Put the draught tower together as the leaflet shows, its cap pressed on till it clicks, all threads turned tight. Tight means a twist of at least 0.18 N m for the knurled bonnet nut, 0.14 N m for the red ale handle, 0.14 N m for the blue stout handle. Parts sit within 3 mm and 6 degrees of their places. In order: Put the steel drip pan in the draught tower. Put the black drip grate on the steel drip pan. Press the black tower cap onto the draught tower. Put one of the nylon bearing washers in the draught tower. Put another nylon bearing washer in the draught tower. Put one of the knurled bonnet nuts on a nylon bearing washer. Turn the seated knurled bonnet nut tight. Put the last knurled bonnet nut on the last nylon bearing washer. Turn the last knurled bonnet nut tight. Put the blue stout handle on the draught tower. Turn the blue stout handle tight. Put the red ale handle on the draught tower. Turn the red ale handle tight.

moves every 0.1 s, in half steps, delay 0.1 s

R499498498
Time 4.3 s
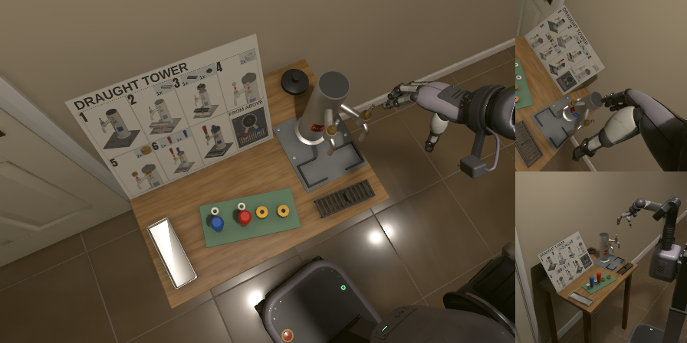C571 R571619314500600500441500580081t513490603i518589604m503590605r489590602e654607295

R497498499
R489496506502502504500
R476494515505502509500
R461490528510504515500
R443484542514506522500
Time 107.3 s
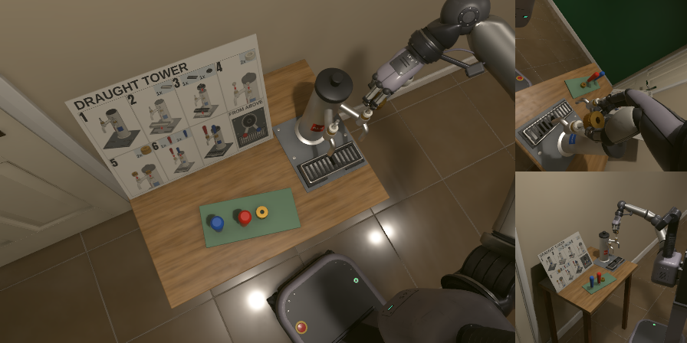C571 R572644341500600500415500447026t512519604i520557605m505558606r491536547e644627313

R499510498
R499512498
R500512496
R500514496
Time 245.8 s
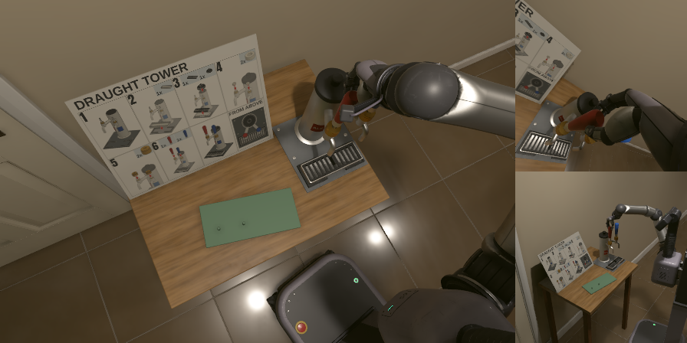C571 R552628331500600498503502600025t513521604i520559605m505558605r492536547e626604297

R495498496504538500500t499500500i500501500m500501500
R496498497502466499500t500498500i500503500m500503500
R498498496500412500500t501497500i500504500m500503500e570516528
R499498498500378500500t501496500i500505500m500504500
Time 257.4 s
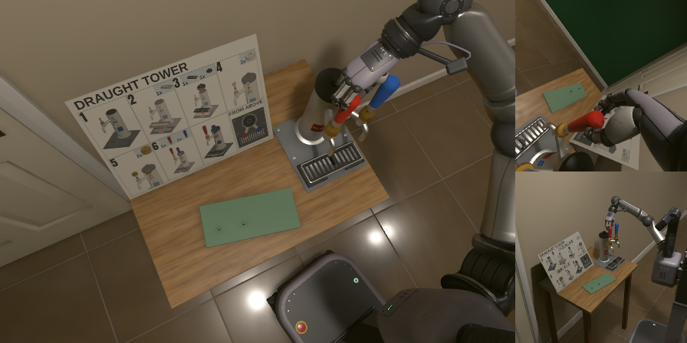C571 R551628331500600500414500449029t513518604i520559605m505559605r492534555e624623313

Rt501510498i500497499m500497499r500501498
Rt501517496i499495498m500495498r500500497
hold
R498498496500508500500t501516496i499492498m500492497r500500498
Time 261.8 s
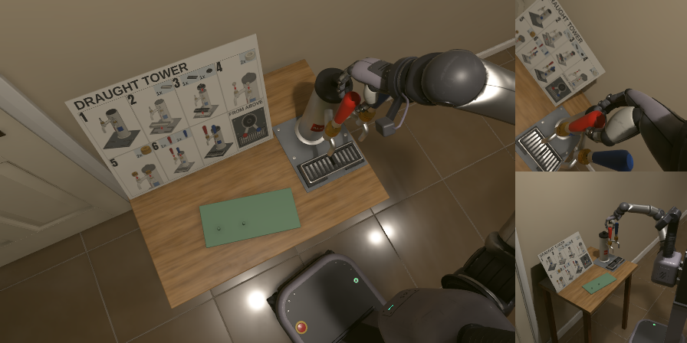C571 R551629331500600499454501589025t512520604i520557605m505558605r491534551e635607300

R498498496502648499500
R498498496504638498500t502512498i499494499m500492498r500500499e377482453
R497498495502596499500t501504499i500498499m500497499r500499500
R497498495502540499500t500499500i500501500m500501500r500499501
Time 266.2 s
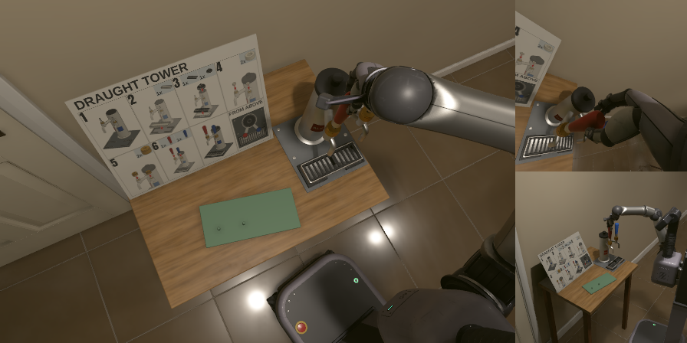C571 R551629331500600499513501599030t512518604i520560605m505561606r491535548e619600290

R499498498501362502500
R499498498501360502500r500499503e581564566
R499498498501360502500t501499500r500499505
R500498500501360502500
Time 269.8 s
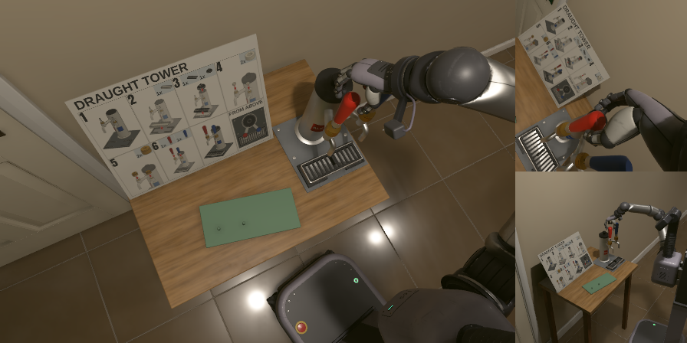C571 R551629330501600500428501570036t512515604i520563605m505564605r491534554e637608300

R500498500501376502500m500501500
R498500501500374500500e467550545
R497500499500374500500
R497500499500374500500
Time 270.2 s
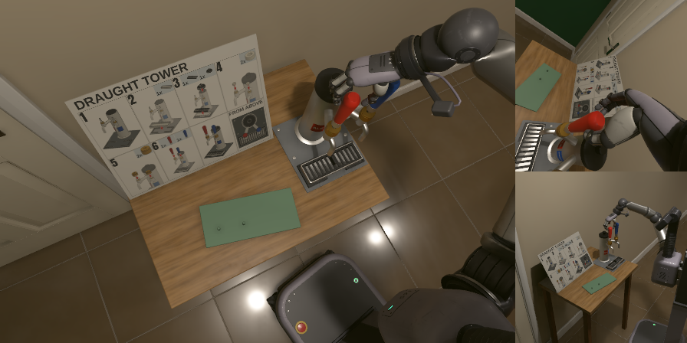C571 R552628330501600500400501506037t512515604i520564605m505564605r491534555e638617309

R499500498501392502500t501505500i500495500m500495500
R498500496501424502500
R500498496501458502500i500495500
R500498496500482500500t500499500i500495500m500495500
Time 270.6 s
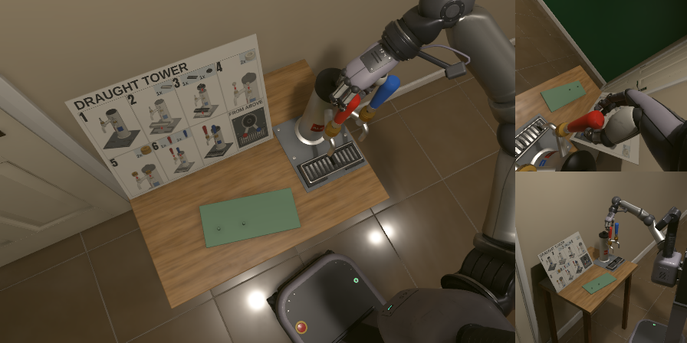C571 R551629331500600500413500451030t513518604i520560605m505560605r491534555e626622312

Rt500503500i500499500m500499500
Rt500510498i499496499m500497499r500500498
Rt501517496i499494498m500495497
Rm500494497r500500497
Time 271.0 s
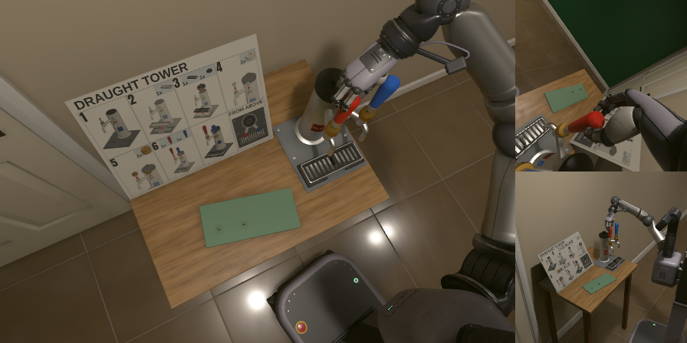C571 R551629331500600500415500447027t513519604i520558605m505558605r491534554e624622313

R498498496500508500500t501516496i499492498m500492498
R498498496500546500500m500492498r500500498e538498500
R498498496500592500500i499492498r500500498
R498498496502626499500r500500498
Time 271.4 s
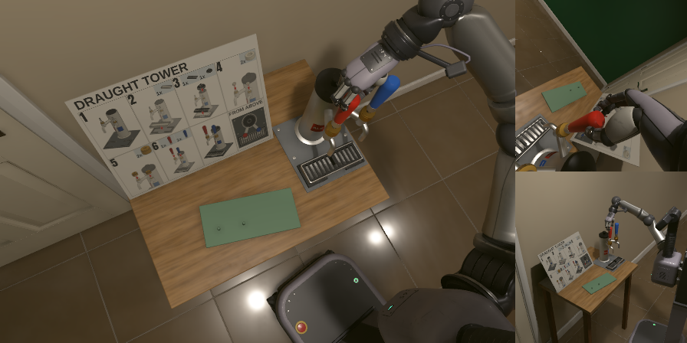C571 R551629331500600500409500459025t513520604i520557605m505557605r491534552e626622312

R498498496501640502500e575464466
R498498496501644502500t502516496r500501498
R499498498501646502500
R499498498501646502500e493434440
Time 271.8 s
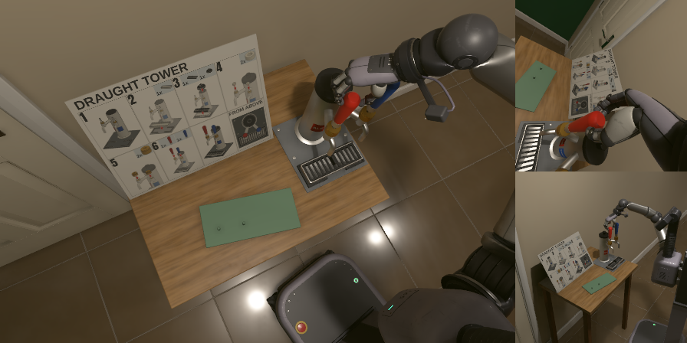C571 R551629331501600500406501535025t512520604i520557605m505558605r491534550e638617308

R498498496501646502500r500501498
R498498496503646501500
R499498498502648499500e412440434
R499498498502648499500
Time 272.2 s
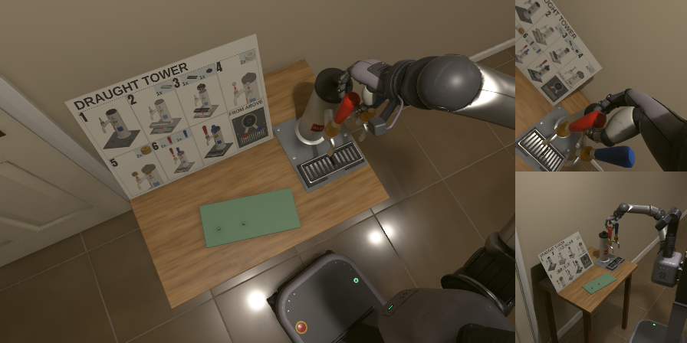C571 R551629331500600499462501592025t511520604i520557605m505558605r491535548e634605298

R500498496502640499500t503512497i499494499m500494498r500501500
R500498496504596498500t501504499i500498499m500498499r500501500
R500498496504540498500t500499500i500501500m500501500r500500501e462498489
R500498496502468499500t499498500i500502500m500502500r500499500
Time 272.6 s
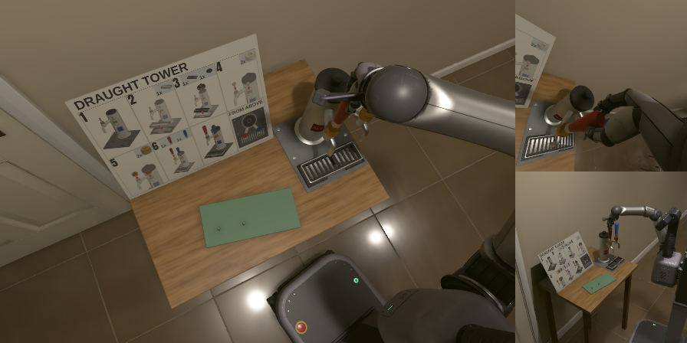C571 R551629331500600500530500595026t512520604i520558605m505559605r491536547e618599288

R500498496499412498500t500497500i500503500m500503500
R501498497500378500500t500496500i500503500m500503500e601528548
R500498496500364500500
R499498498500360500500i500502500m500502500r500500501
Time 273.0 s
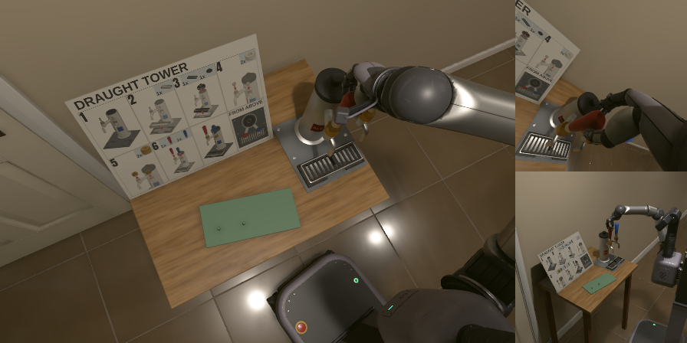C571 R551629330500600500485500599033t511516604i520561605m505562605r491535547e626601292

R499498498500360500500t501499500i500502500r500499504e570566567
R499498498501360502500r500498505
R500498500501362502500m500501500r500499505
R500498500501362502500i500501500r500500504e491564555
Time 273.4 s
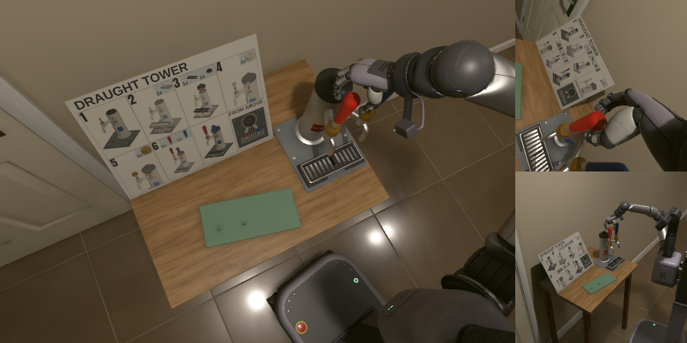C571 R551629330501600500418501558036t512515604i520563605m505564605r491534551e638610302

R498498501500360500500r500500503
R497500499498360501500
R497500499498366501500t500504500i500496500m500496500
R499500498499398503500m500495500
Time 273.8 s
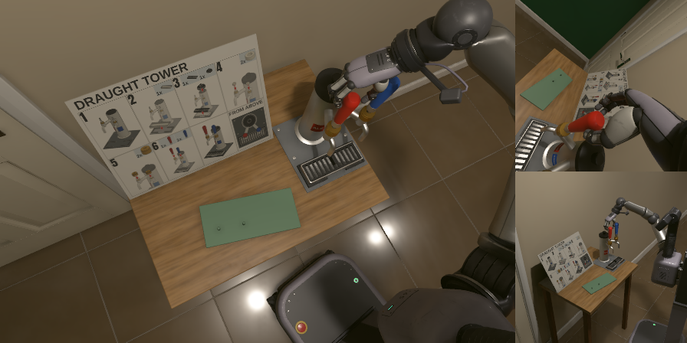C571 R551629331501600500401501483037t512515604i520564605m505564605r491534555e634620310

R498500496501436502500t500505500i500495500
R500500496501482502500t500501500i500496500m500495500
R501498497500520500500i500501500m501500500
R499498498500566500500t500505500i500499500m500499500e554494496
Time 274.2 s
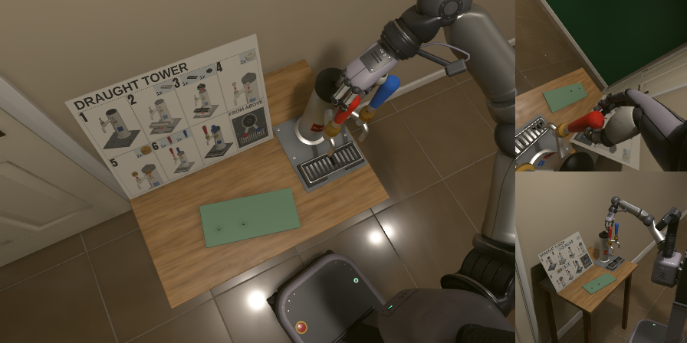C571 R551629331500600500413500451029t513517604i520558605m505558605r491533555e625622312

R499498498502606499500t501512498i499497499m500496498r500501498
R498498496502632499500t502514497i499494499m500494498r500500497
R499498494501642502500t503514497i499494499m500494498e562456460
R497498495501644502500t503514497i499493499m500494498r500500498
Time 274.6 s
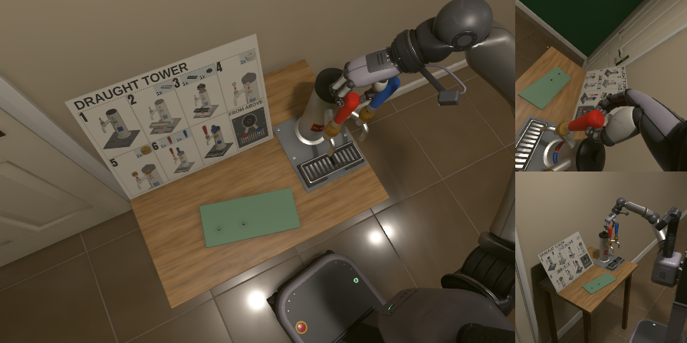C571 R552629331501600500400501507026t511520604i520559605m505558605r491534553e635619310

R497498495501644502500t503516496i499491498m499491498r500500498
R497498495501646502500t504516496r500500498e475430436
R497498495503646501500r500500498
R496498497503648501500e421438434
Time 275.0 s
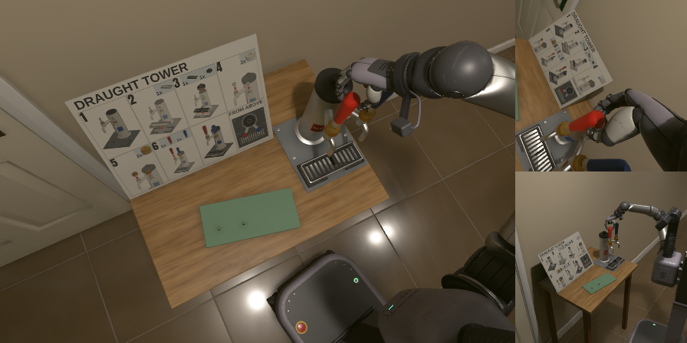C571 R552629331501600499437501577025t510520604i520558605m505558605r491534551e638609301

R496498497502648499500i499491498r500501498
R496498497502648499500e380464442
R496498497504640498500t504512497i499493498m500494498
R497498495504596498500t501504499i500498499m500498499r500499500
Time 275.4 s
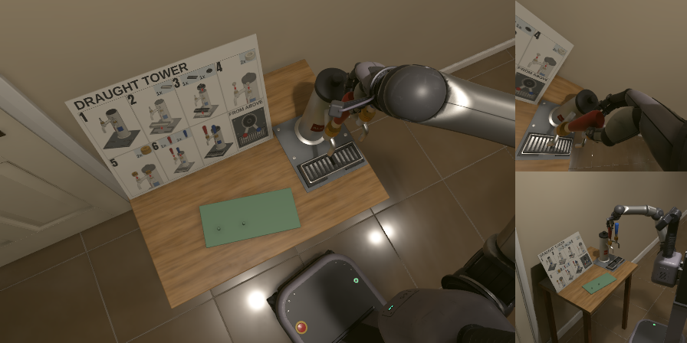C571 R552629331500600499515502599025t511520604i520558605m504557605r491535548e623600291

R497498495504540498500t500499500i500501500m500501500r500499501
R498498496502470499500t500498500i500502500m500502500e525500509
R498498496500420500500t501497500i500503500m500503500
R498498496500390500500t501496500i500504500m500504500
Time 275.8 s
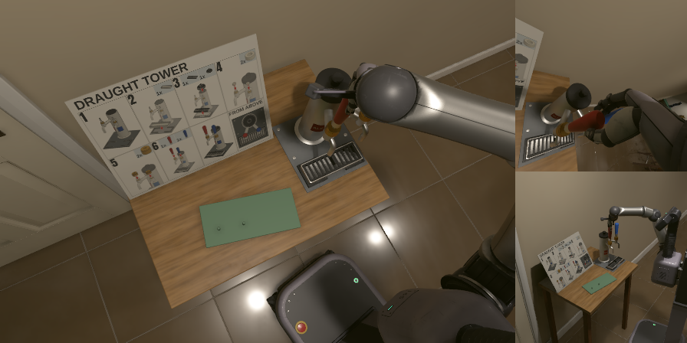C571 R551629331500600500533500594029t510518604i520560605m504560606r491534549e614599287

R499498498500378500500t500497500e604528549
R501498497500376500500t500498500m500503500r500500501
R499498498500374500500t501499500r500500503
R499498498500374500500m501501500r500500504e566560560
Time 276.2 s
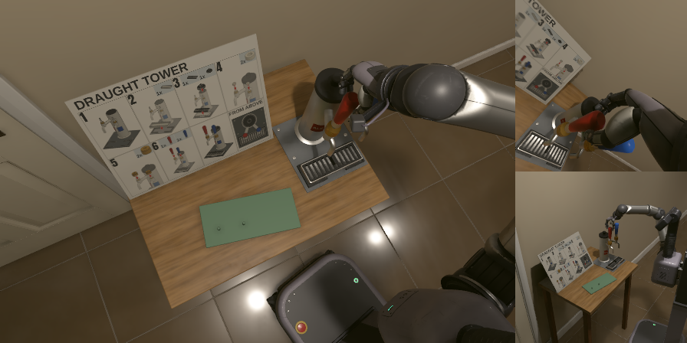C571 R551629331500600500466500594036t511515604i520563605m504564606r491534550e630602294

R499498498501374502500t502499500r500500504
R500500500501376502500r500500503
R500500500501376502500r500500502
R500498500500374500500e478554548
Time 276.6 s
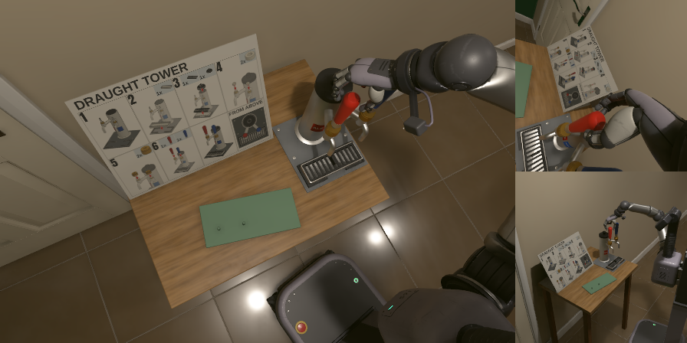C571 R551629330500600500413500549037t512515604i520564605m505564606r491534554e639612304

R499498498500374500500
R497500499500374500500
R497500499501380502500t500504500i500496500m500495500
R498500496501406502500t500505500i500495500
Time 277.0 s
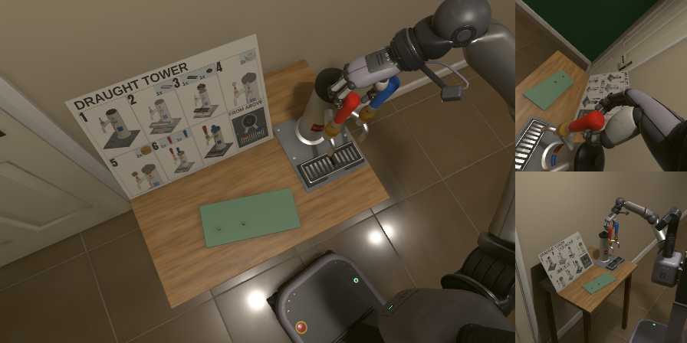C571 R551629331501600500402501480037t513514604i520564605m505564606r491534555e634620311

R498498496501440502500m500494499
Rt500501500i500495500m500495499
R501498497500490500500t500503500i500499500m500498499
Rt500510498i499497499m500497499r500500498
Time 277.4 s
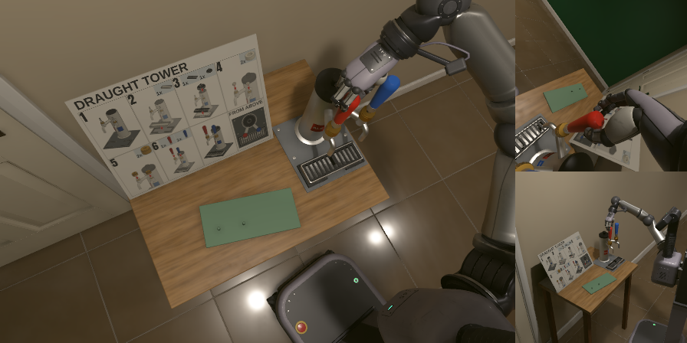C571 R551629331499600500415500448029t513517604i520558605m505558605r491534555e625622312

R499500498t501517496i499495498m500494498
Ri499494498r500500497
Rt501516496i499492498m500491497
Rr500500498
R498498496500508500500t501519495i499491498m499490497r500500498
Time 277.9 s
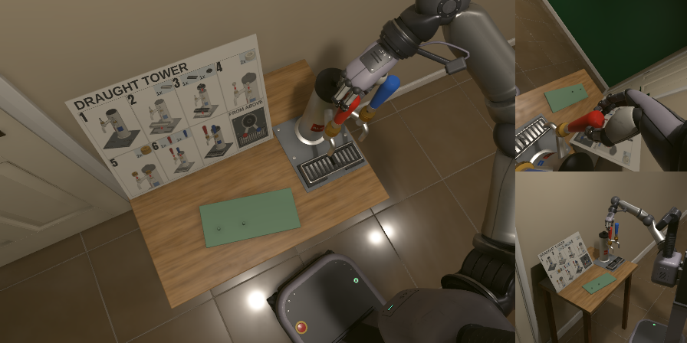C571 R551629331500600500415500447026t513520604i520557605m506557605r491534552e624622312

R498498496500546500500t502527491i499487497m499487495r500500498e538498500
R499498498500590500500t503528490r500501498
R499498498500624500500t503529489i498487496m500486494r500501498
R498498496500634500500m500486495r500501498e573466467
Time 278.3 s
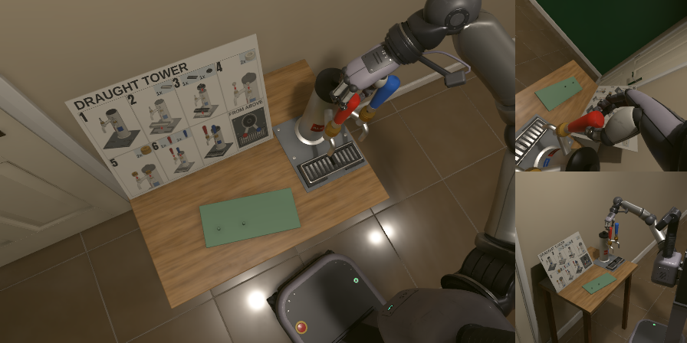C571 R551629331501600500403501475024t513520604i520556605m505557605r491534550e629621312

R498498496501614502500
R498498496501588502500
R498500496501568502500r500501499
R498500496500560500500
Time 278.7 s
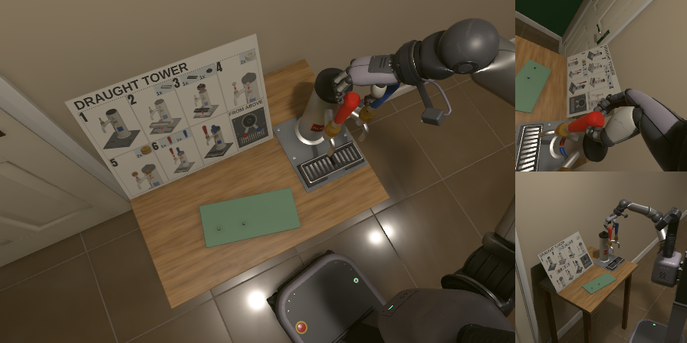C571 R551629331500600500407500536024t512520604i520557605m506557605r491535548e639616307

R498500496500558500500
R498498496500558500500
R498498496500558500500e489474476
R498498496500556500500
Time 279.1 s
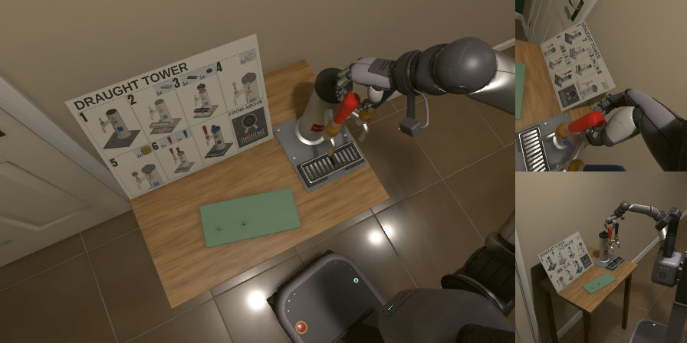C571 R551629331500600500424500565024t512520604i520557605m506557605r491536547e639611302

R498498496500556500500
R498498496500556500500
R498498496500558500500
R498498496500558500500
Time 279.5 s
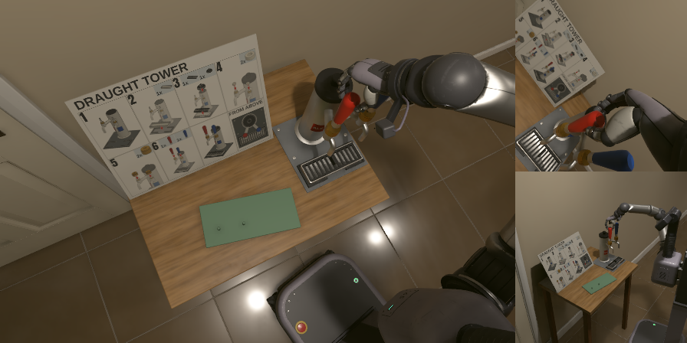C571 R551629331500600500448500586024t512520604i520557605m506557605r491536547e636606298

R498498496500558500500e463478477
R499498498499556498500
R501498497499556498500t507527490m499484493
R501498497500554500500
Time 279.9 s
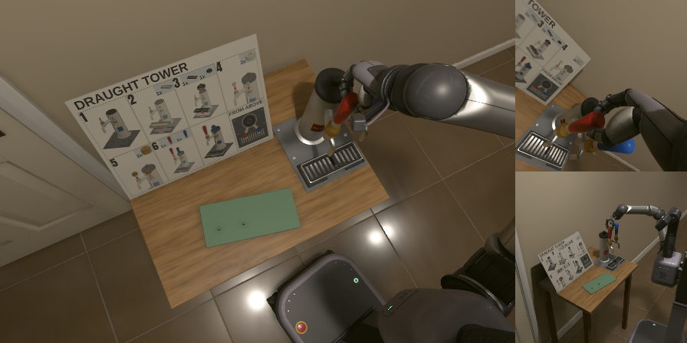C571 R551629331500600500478500598024t509521604i520556605m506558606r491536547e631602294

R501498497502546499500
R500498496502534499500t510528490
R501498497500526500500
R501498497500522500500
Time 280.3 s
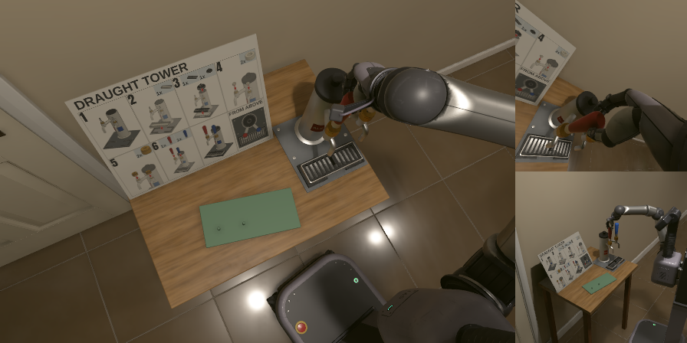C571 R551629331500600500502500600024t508521604i520556605m506559606r491536547e624600290

R501498497500494500500t511528489m498482492
hold
Rt512528489
hold
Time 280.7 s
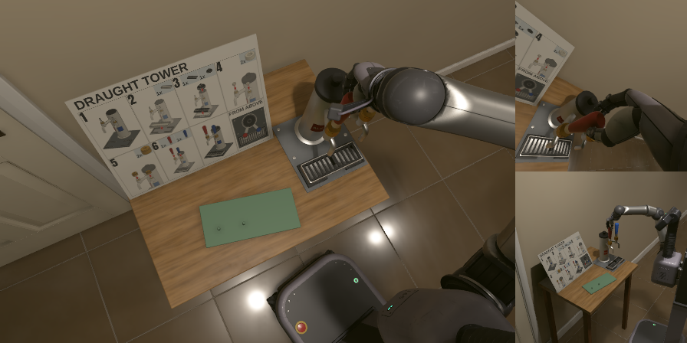C571 R551629331500600500502500600024t510520604i520556605m506558605r491536547e624599290

hold
Rt506517496i499493498m499490497
R501496497t500502500i500499500m500499500
Rt500499500i500501500m500501500
Rt500498500i500503500m500503500
Rt501497500i500504500m500503500
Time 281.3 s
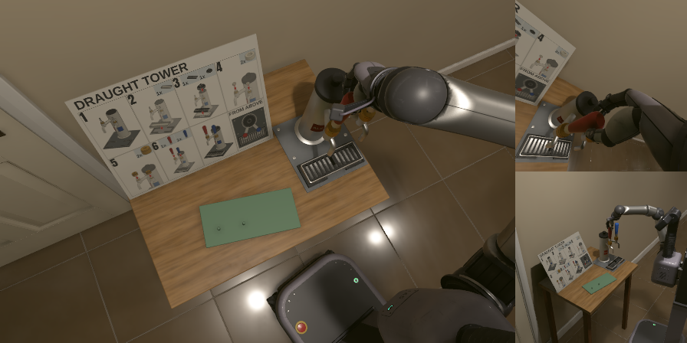C571 R551629331500600500501500600028t509518604i521558605m506560606r491536547e624599290

R501496497t501493500i500507500m500507500r500499502
R499488498t502492500i499509500m500507500r500499504
R498478496t502494500i499506500r500499504
R499460494t502498500r500499505
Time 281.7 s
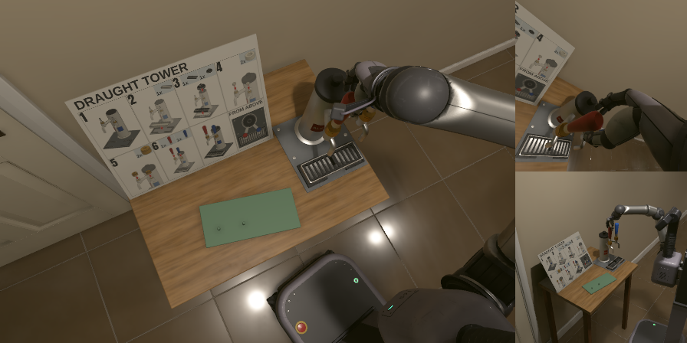C571 R551628331500600500501500600042t511512604i520566605m506567606r491535550e624599290

R504450486500496500500t501498500i500503500m500502499r500499504
R515450465500484500500r500499504e522494490
R525460441500470500500t500497500i500504500m500503500e550494491
R535470422500460500500t500497500m500503500e570500499
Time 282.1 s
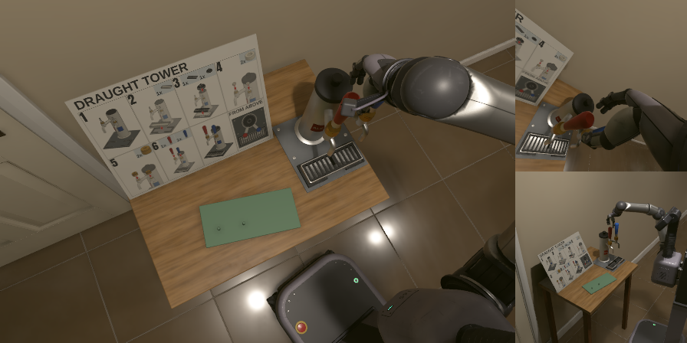C571 R552620328500600500497500600047t512510604i520569605m506569605r491533555e624598288

R541476412500456500500t500496500i500503500m500504500e575510508
R542478409500456500500i500503500e569518515
R539480416499458498500t500497500i500503500m500503500e559522521
R531482431499466498500e543518517
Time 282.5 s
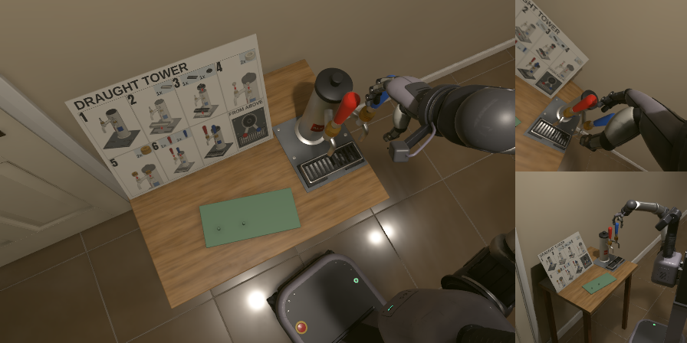C571 R559617314500600500473499596055t512506604i520573605m506573605r491533555e636599289

R523488449499474498500
R512494471
hold
R500498496
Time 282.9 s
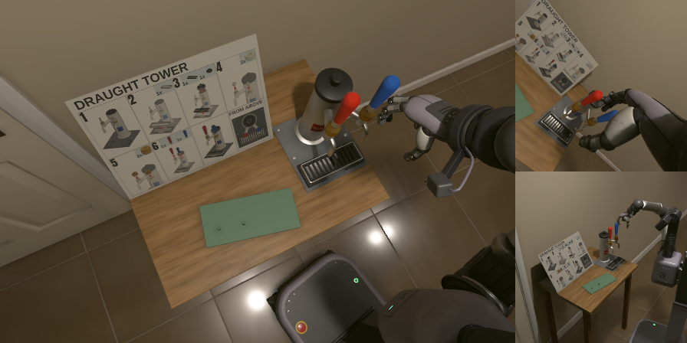C571 R563615306500600500459500591057t512505604i520574605m506574605r491533555e642602291

hold
hold
hold
hold
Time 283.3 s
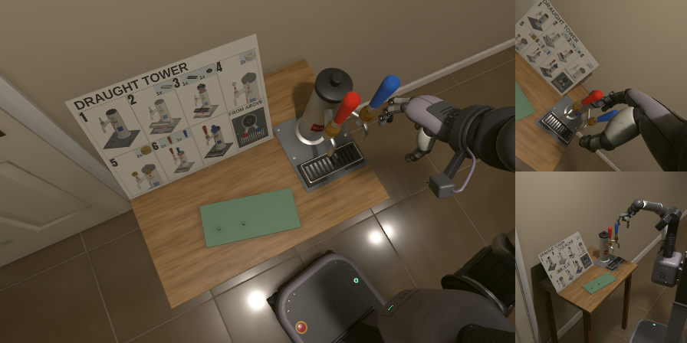C571 R563615306500600500459500591057t512505604i520574605m506574605r491533555e642602291

R497500499
hold
hold
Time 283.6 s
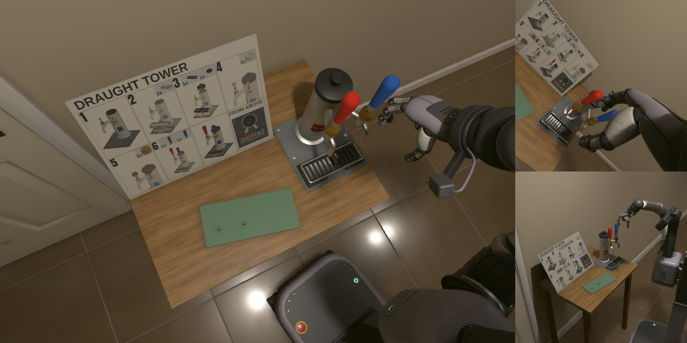C571 R563615306500600500459500591057t512505604i520574605m506574605r491533555e642602291

hold
R497498499
done
